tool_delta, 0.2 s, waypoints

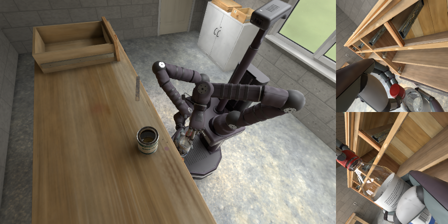R 211 865 402, 57 2 -82, -82 0 -57, 26, tips 16 23 137, 21 67 139, 4 62 139, -12 68 135, -28 83 120. L 186 716 424, 0 100 -6, 20 6 98, 25, tips 16 -20 139, 24 -62 141, 5 -60 140, -9 -37 58, -23 -36 52. Camera 973, 8 79 61, 100 -10 0

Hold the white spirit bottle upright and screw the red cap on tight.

R501495497515499499485t503523495i499482496m500495497r500497499l500498500 L500500501501503548485t501469490i497517494m500515493r500500500l500500500
